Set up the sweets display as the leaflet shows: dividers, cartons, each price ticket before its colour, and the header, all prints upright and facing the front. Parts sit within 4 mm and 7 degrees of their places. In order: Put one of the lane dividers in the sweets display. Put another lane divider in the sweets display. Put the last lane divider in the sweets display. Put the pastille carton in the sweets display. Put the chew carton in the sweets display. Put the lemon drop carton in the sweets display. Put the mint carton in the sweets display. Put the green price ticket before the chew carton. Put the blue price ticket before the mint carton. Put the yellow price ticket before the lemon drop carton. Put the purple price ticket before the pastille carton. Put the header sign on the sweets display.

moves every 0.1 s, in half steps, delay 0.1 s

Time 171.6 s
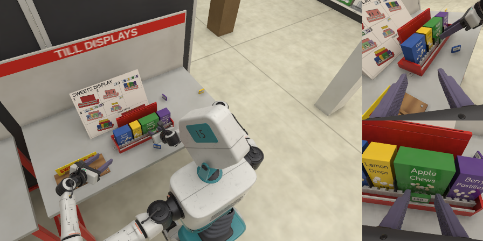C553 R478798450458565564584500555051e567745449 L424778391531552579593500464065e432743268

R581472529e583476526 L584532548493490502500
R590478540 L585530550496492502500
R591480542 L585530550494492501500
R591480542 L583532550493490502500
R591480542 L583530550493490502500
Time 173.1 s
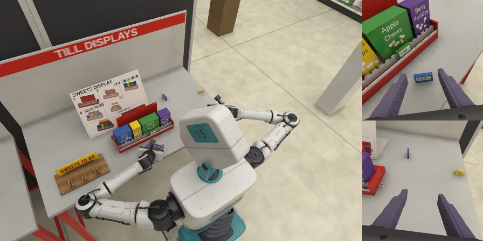C553 R555778482458565564584501555064e657742426 L483803428512564576599500484065e421759324

R570486533
R546490522
R522496511
R508498503503502500500
hold
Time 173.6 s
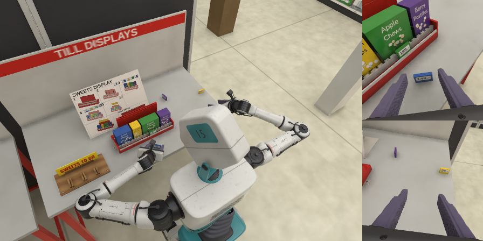C553 R567775488458564564584500554064e664745417 L483803427512564576599500484065e421759324

R500500500500500500500
hold
hold
L500510507
L499520514
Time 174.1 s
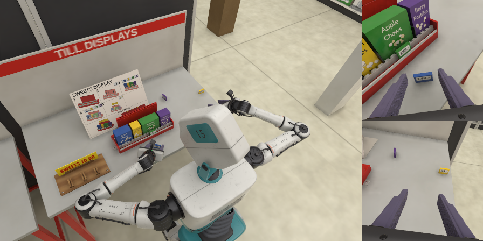C553 R567775488458564564584500554064e664745417 L483803428512564576599500484065e421759324

L503532520498502499500
L504536521
L502528517
L501516508
L500506503
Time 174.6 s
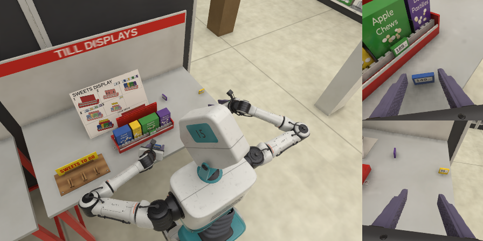C553 R567775488458564564584500554064e664745417 L483811433513565575599500483065e423764327

hold
hold
L500500500501500498467
hold
hold
hold
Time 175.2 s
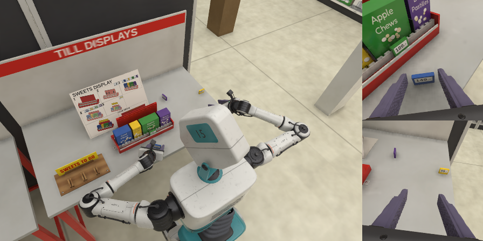C553 R567775488458564564584500554064e664745417 L483812433514564575599499483065e423764327

hold
hold
hold
hold
L500486500e498486503
L497472500500498500500e496480505
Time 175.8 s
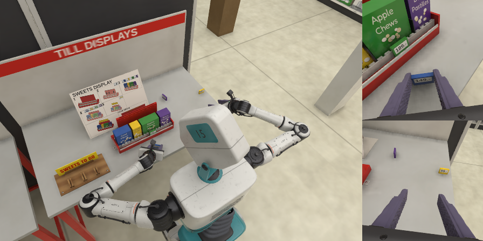C553 R567775488458564564584500554064e664744417 L483810433514564575599499483045e422763327

L480464497499490502500e494480498
L460462493500482500500e494482488
L446466489500474500500e495486486
L437476487500466500500e499494492
L436478489502462501500e498496496
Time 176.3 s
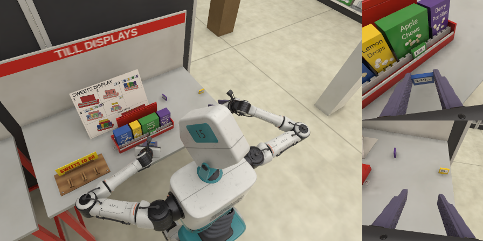C553 R567775488458564564584500554064e664745417 L472801430498564576600499503045e421759325

L435480486500462500500
L435478486500462500500
L435478486500462500500
L435480486500462500500
L435482486500462500500
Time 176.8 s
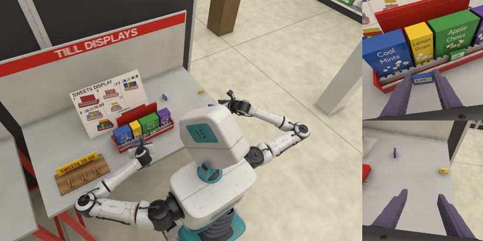C553 R567775488458564564584500554064e664745417 L455796427474564572594499535045e421758324

L435490493499470502500
L439500501499478502500e500492503
L457514510500488500500
L478520516502496501500
L492514511
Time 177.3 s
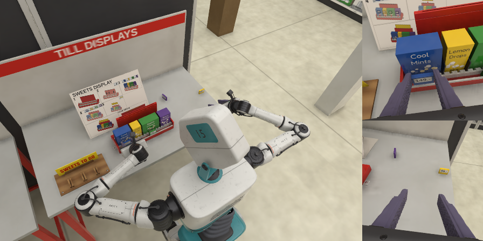C553 R567775488458564564584500554064e664744417 L440797428459564564584499555045e421758326

hold
hold
L501502498
L500506500
L500510503
L499510504
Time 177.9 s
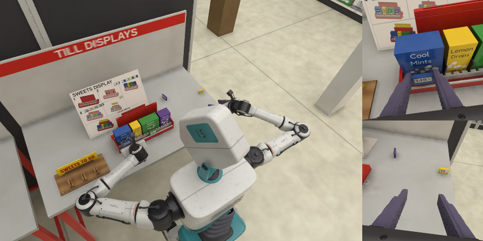C553 R567775488458564564584500554064e664744417 L440798428459564565584499554045e421759326

L499510504
L498510503
L498508503
L496506505
L498506506
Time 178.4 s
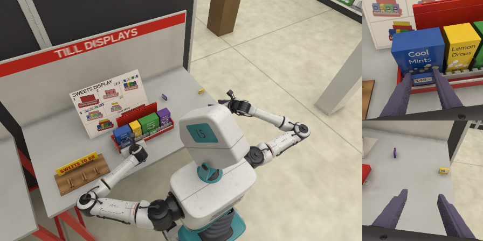C553 R567775488458564564584500554064e664744417 L439801429459564565584499554045e421760326

L499510502
L499512502
L500512500
L500510500
hold
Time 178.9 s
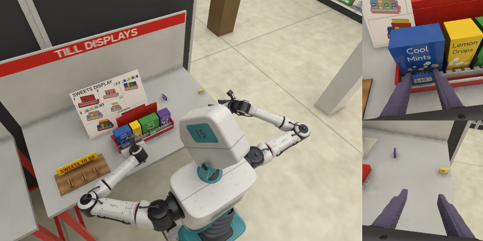C553 R567775488458564564584500554064e664744417 L439804430459564565584499554045e422761326

hold
L500500500500500500510
L500500500500500500506
hold
hold
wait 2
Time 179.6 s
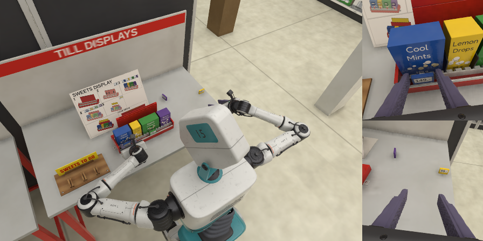C553 R567775488458564564584500554064e664744417 L439804430459564565584499554055e422761326

hold
hold
hold
R497508520 L502492497
R495518544 L504482491
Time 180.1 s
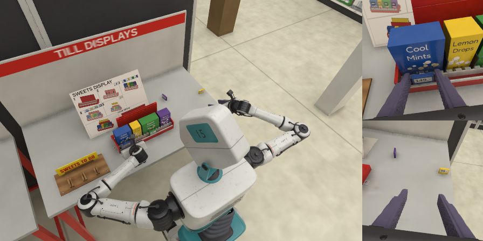C553 R566776489458564564584500554064e663744418 L440803429459564565584499554051e422761326

R491530568 L504462478
R489538587 L502442464
R488540596 L483438450502500501500e485458446
R486540598 L457440440e487460418
R486538598 L447442435502500501500e493464400
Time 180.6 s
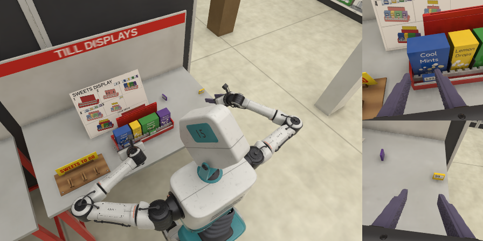C553 R563786513458565564584500555064e655743429 L436789418458563565584499554051e419753314

R489540597 L445444433503500502500
R489540597 L445444436503500502500
R488540596 L444444435503500502500
R487542590 L444444435
R486540578 L445444433503500502500
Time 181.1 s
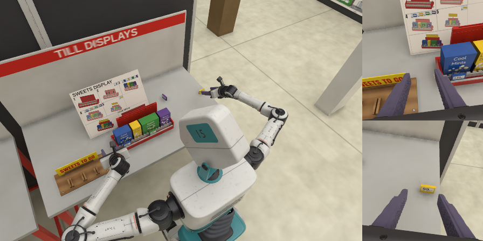C553 R560798540458565564584500555064e639745442 L420773400457560567584499554051e423745285

R490532550e455498529 L444444435
R493524525 L447446437502500504500
R497510510 L457456450
L471470465502498501500
L485486484
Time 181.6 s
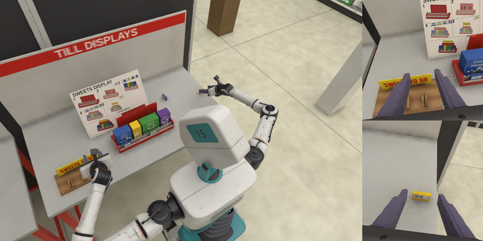C553 R558803547458564564584500554064e633745446 L408761385456558569584500554051e432741267

hold
hold
hold
R496510505
R493522510
R488534516
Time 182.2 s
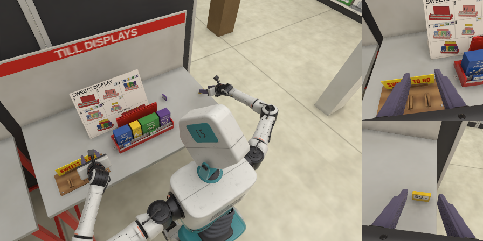C553 R558805548458564564584500554064e631746447 L407760384455557569584500555051e434741265

R487538518500498500500
R490528513
R494514508
R498506503
hold
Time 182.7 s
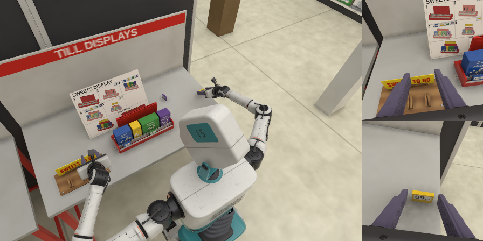C553 R555812551458564564583500555064e626749449 L407760384455557569584500555051e434741266

hold
R500500500500500500468
hold
hold
hold
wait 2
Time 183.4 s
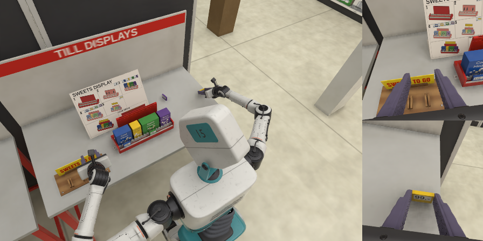C553 R555812551458564564583500555045e626749449 L407760384455557569584500555051e434741266

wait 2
R500488500
R501476496
R498464476
R492460451
R487464428
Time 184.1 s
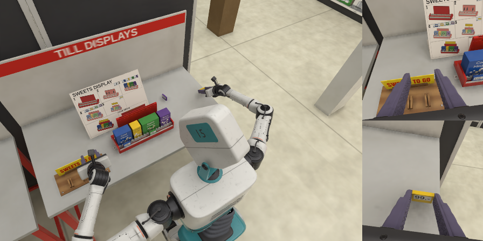C553 R555806547458564564583500555045e631746447 L407760384455557569584500555051e434741266

R482472408
R480474400
R480474400
R479476399
R475478401
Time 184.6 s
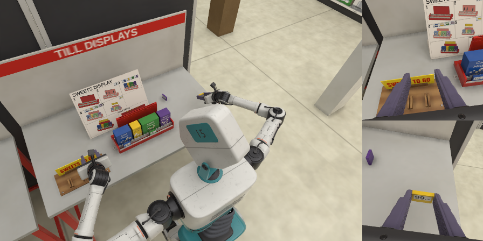C553 R550798521458564564584500555045e643744440 L407760384455557569584500555051e434741266

R469482401e508490493 Le502500501
R464484402498500499500
R457488405
R449492409
R442496411
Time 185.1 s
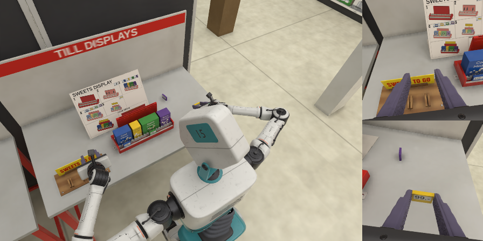C553 R540793494458564564584500555045e641743441 L407760384455557569584500555051e433741266

R438500413e437496537
R434500418500500500500e421494541
R433500419e407494540
R434500418e398496536
R434500418e388498528
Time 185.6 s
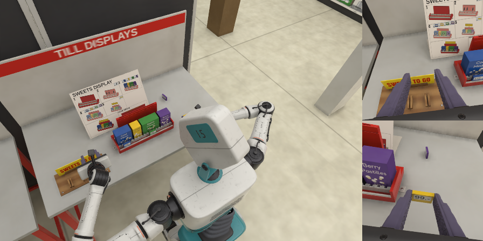C553 R522792471458564564584500555045e618742452 L407760384455558569584500555051e433741266

R433502419e382500521
R430502420e374502510
R428500423e374504500 Le498504499
R426500426e377508490
R418500436e381500478 Le500504500
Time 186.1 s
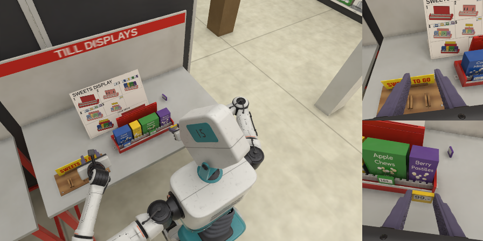C553 R503792448459564564584500555045e584743454 L407760384455557569584500555051e433741266

R411500445e389476468
R405500456e401476462
R401498468e415490460
R400500480
R400502490
